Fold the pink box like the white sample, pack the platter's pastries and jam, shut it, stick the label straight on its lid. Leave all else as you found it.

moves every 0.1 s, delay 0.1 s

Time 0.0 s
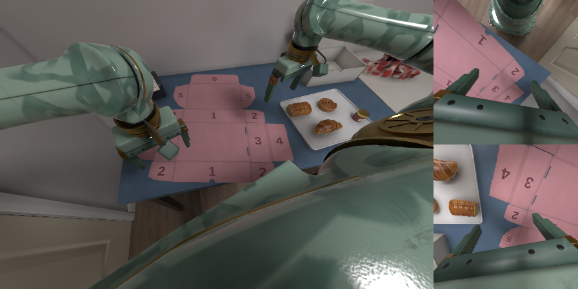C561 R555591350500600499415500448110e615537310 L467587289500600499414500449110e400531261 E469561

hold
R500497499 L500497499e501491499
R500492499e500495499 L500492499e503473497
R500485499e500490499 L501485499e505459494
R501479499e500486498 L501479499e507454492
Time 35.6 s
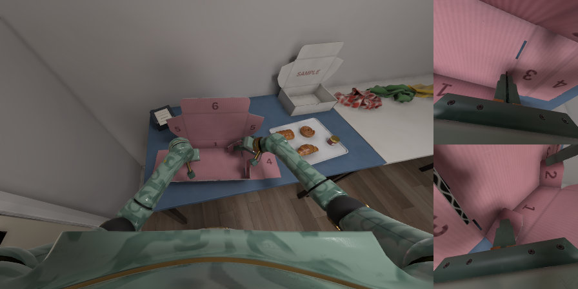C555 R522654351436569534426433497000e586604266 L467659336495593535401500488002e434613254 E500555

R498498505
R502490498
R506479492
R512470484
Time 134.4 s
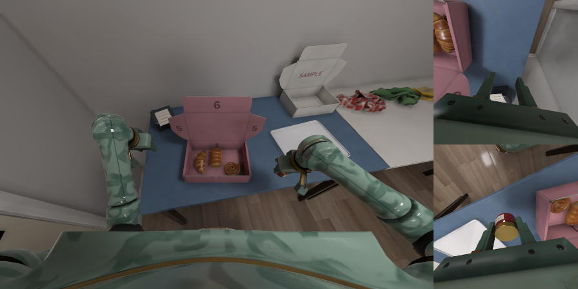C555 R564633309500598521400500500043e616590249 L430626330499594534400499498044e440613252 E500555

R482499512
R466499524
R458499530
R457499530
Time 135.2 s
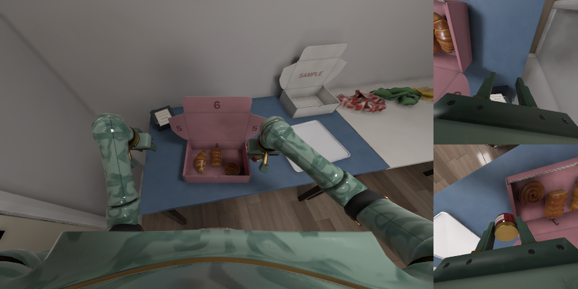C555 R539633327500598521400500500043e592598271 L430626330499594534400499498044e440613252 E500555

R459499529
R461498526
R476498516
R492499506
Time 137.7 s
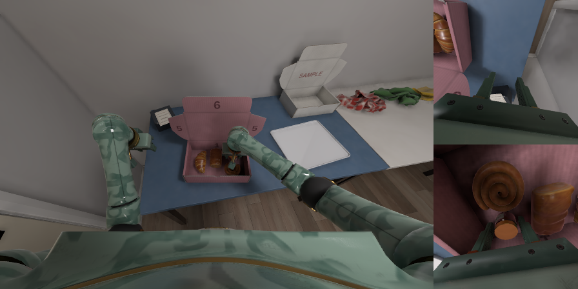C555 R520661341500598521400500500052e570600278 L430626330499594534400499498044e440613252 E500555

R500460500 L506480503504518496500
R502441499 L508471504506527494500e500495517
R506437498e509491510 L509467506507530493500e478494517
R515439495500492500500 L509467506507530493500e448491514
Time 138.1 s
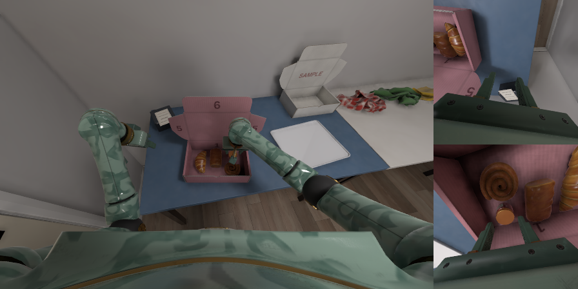C555 R520646341500598521400500500052e572599280 L432619331512592537402504522044e440612256 E500555

R525444492501476501500 L509468506507530493500e433485511
R534449489502464502497 L510470508506530493500e440480513
R540452486502459503500 L512473514506530493500e455476519
R542454486502457503497 L513482520507530492500e470477522
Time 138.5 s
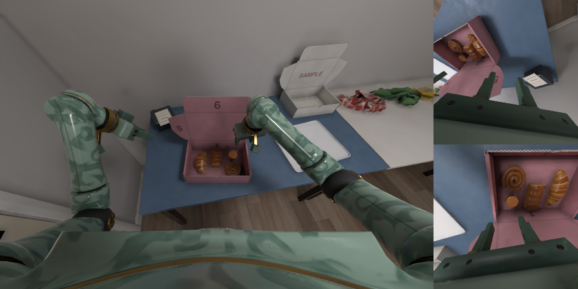C555 R530622338492597522405498470049e586594281 L436606334537586535422508562044e417606262 E500555

R542455487502456502500 L511493525507530492500e488482524
R535459499502457502500 L509502527507530493500e503485528
R526467522502457503500 L509507527507529493500e506483529
R514479544502457503500 L508510526507529493500
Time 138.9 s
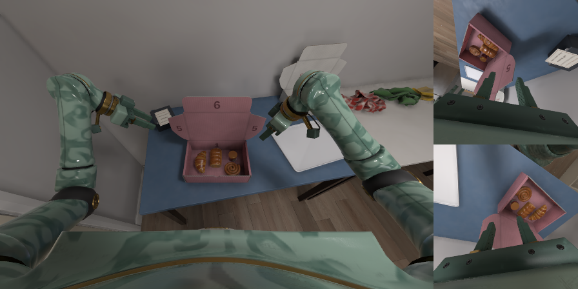C555 R546603334476596515441498419046e603584279 L440602344558578521458507591044e410597273 E500555

R501490556503457503500 L507511526507530493500
R495497545503466502497 L506509520505523494500e507477528
R496500521502483501500e483489517 L503504509503511497500e501487513
R499499504 L501501500501502500500e499497502
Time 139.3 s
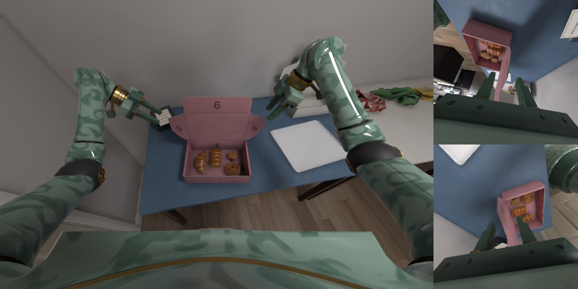C555 R549598353466594500497498400043e592577292 L443606354571571500498501600044e413588285 E500555

hold
hold
hold
hold
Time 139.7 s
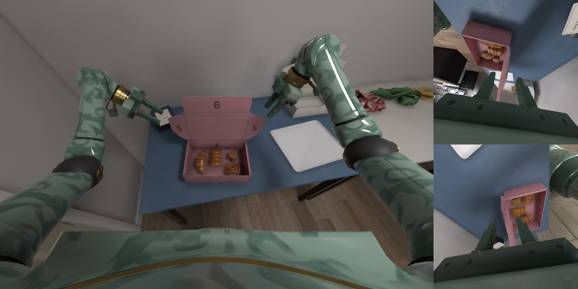C555 R549598355466594500500500400043e591576294 L443606355571571500500500600044e413587286 E500555

hold
L500499499
hold
R497510501 L509509501
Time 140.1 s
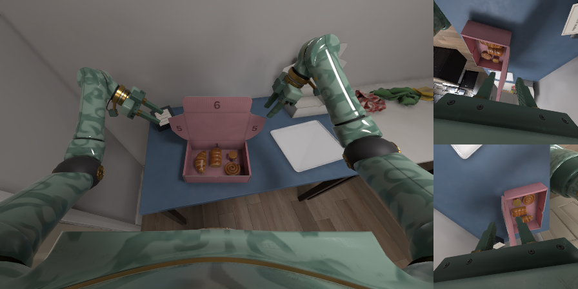C555 R549598355466594500500500400043e591576294 L443606355571571500500501600044e413587286 E500555

R490527502 L524525501
R487536502 L533533501
R489531501 L529528501
R493519500e488513495 L519518500
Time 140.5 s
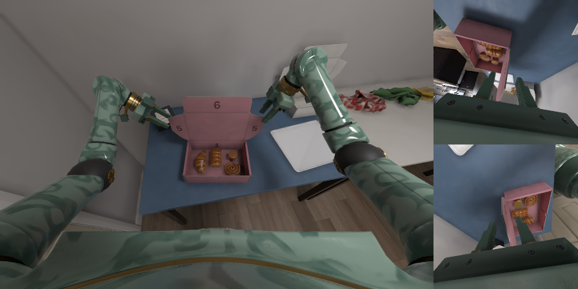C555 R545608356466594499500499400043e586581292 L452615355571571499500501600044e420591286 E500555

R497508499 L508508499
hold
hold
R500499499500500500460 L500499500500500500460
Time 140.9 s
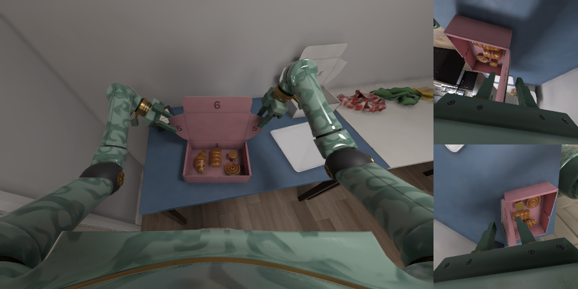C555 R544613356466594500500500400043e583584291 L457620356571571500500500600044e424593285 E500555

R500499499500500500460 L500499499500500500460
R500500500500500500460 L500499499500500500473
R500500500500500500489
hold
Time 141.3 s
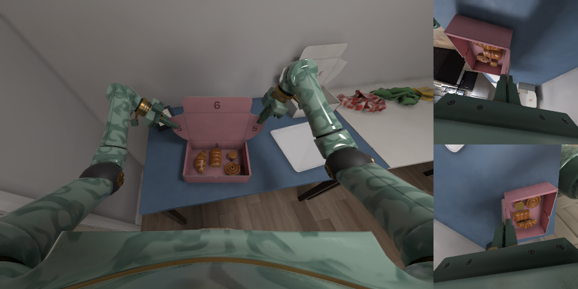C555 R544613356466594500500500400002e583584291 L457620355571571500500500600002e424593285 E500555

hold
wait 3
L500499500e488498498
Le478495498
L500499500e476493498
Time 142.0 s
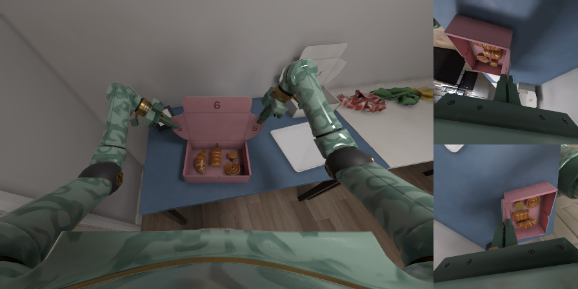C555 R544613356466594499500499400002e583584291 L457620355571571500500501600002e422593285 E500555

Le477491499
R499500498500505500500 L500499499500495500500e477496492
R498500493501520500500 L500499494500480500500
R497500488501534500500 L501499488500467500500
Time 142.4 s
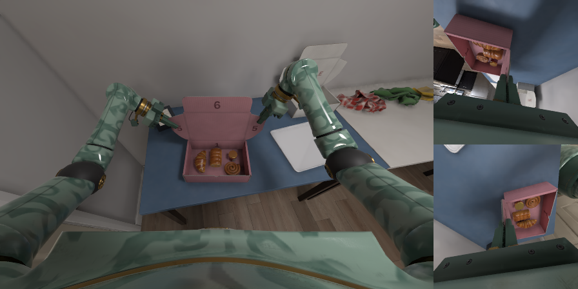C555 R544613356466594500498499400002e584584291 L457620355571571502497501600002e412590283 E500555

R496500485501539500500e510517479 L504500485500461501500
R494500486500540500500e505516481 L506501486500460500500e503529451
R493500487502540501500e502515482 L507502486501460500500e516529454
R491501486504540501500e499516482 L508503486502460500500e530528456
